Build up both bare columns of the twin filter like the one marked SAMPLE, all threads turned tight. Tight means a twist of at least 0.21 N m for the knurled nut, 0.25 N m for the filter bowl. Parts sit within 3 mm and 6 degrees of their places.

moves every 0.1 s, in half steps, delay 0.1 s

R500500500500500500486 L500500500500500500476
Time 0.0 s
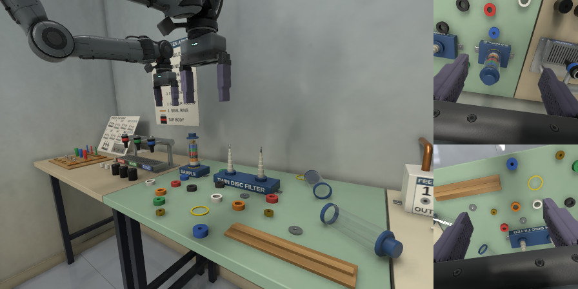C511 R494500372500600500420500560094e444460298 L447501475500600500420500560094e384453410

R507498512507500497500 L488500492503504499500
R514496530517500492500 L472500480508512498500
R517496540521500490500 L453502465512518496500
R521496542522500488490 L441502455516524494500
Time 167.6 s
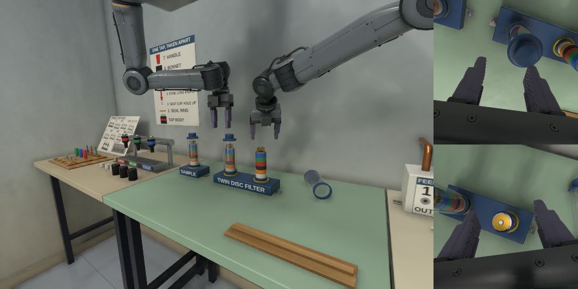C511 R548533443507586551599500486072e594459345 L507525463500600500587500450051e431475461

R600502493475502504500 L530516497e530514473
R601502492474502505500 L512520496e510514463
R604502492472502506500 L503512498
R602510493474502505500
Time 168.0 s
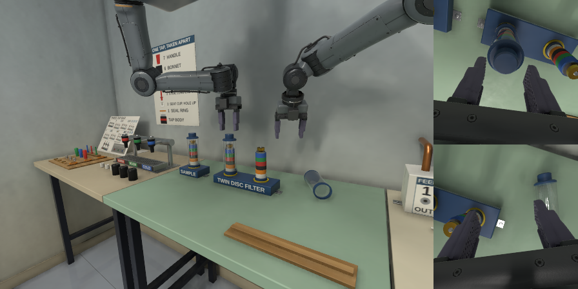C511 R571534441505594533599500484072e597456347 L512528462500600500587500450051e435477456

R596526495475502504500
R581552495478502504500
R555576497485502504500
R528590497491502502500
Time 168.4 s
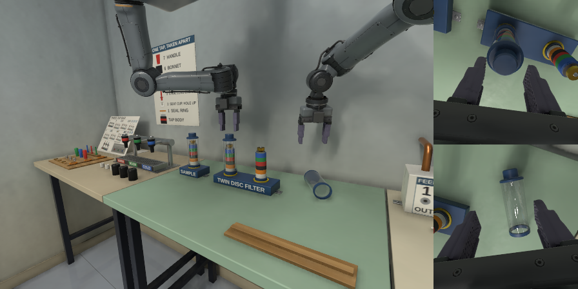C511 R589545440503598518599501483072e598455355 L512528463500600500587500450051e435477456

R510590500
R503576500
R500556500
R500534500
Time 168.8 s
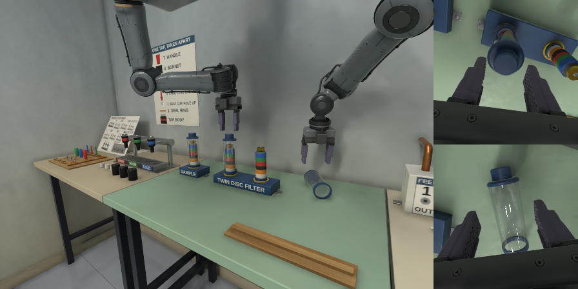C511 R590561440503599516598500482072e593459360 L512528462500600500587500450051e435477456

R498514501
hold
R500500500
hold
R500510500 L500508500
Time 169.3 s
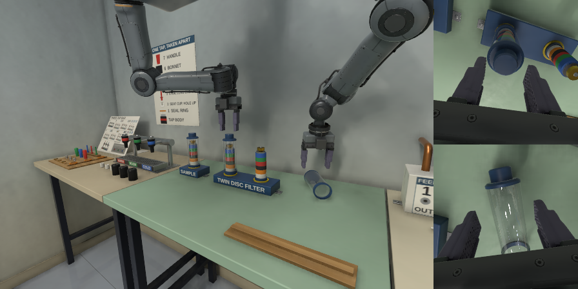C511 R590563440503599517598500482072e593460360 L512528462500600500587500450051e435477456

R500528500 L500522500e500514460
R499548498500498500500 L500532500500500500460e500518443
R498566497 L499532498500500500460e503516448
R498564501502498499460 L498522501500500500460e504510465
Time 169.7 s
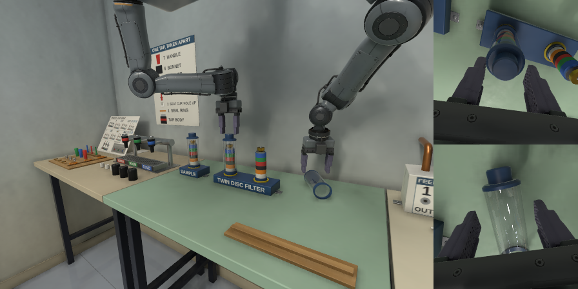C511 R590571439503599517599500483072e589463364 L512534462500600500587500450051e436480446

R498548501502498499460
R500528500500500500460
R503512500 L501500502502500499464
R501502502 L501500502
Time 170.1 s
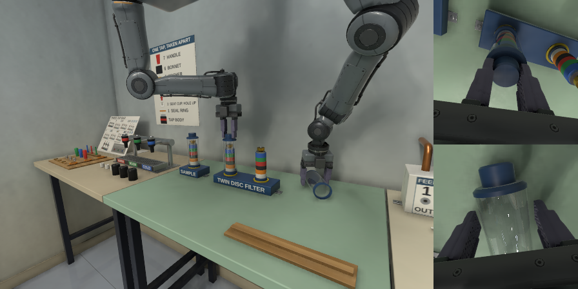C511 R590581440502599517599500484064e585465368 L512536462500600500587500450033e436481444

R500500500502500499460
R500500500502500499490
R500500500500500500490
R500500500500500500490
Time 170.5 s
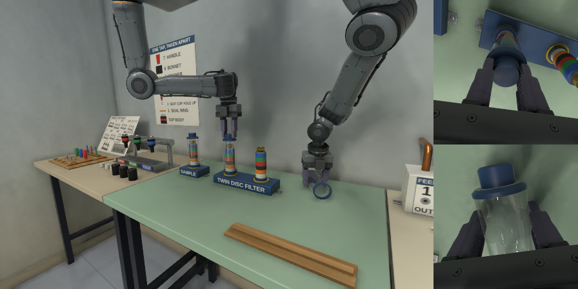C511 R590581440503598518599500484057e585465368 L512536462500600500587500450032e436481444

hold
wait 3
R499480498501500502500 L501500502500546500500e488504474
R495462496507498502500 L501500502500592500500
R489456496517494502500 L501500502500606500500
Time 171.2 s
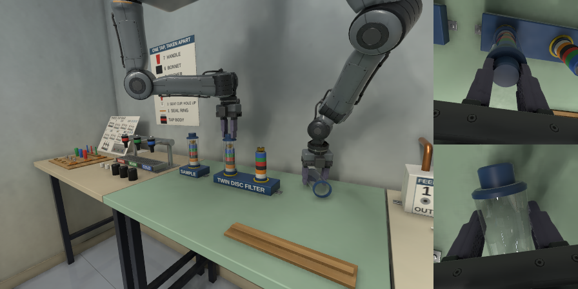C511 R589577439502598520599501484057e588464364 L512536462500600500564500424032e434482440

R480456493526490505500 L501500502500608500500
R475456486530488507500 L501500502500608500500
R474456485533488508500 L501500502500608500500
R472456486533488508500 L501500502500608500500
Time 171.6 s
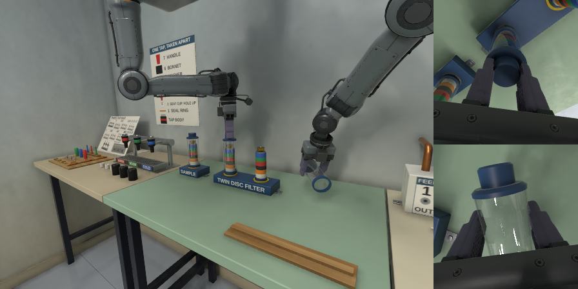C511 R584567436496591540599508494057e594459346 L512536463500600500486500401032e431482434

R472458486533488508500 L500500500500606500500
R472458486533488508500 L502500499500606500500
R471456484533488508500 L502500499500608500500
R471454484533488508500 L502500499500608500500
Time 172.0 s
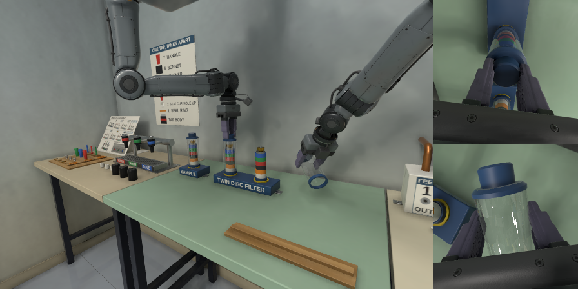C511 R577557433486578561599513506057e595455332 L512536463500600500417500444032e429482429

R472454483533488508500 L500500500500608500500
R472456483535488506500 L500500500498606501500
R471456482535488506500 L500500500498606501500
R471454482532488506500 L500500500498608501500
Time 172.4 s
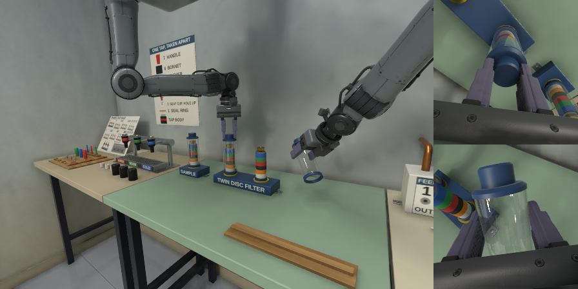C511 R571547429476559577597515519057e595451323 L512536463500600500403500524032e430483424

R471454482532488506500 L500500500498608501500
R470454483533488508500 L500500500498606501500
R473454480533488508500 L500500500498606501500
R474454479533488508500 L500500500500608500500
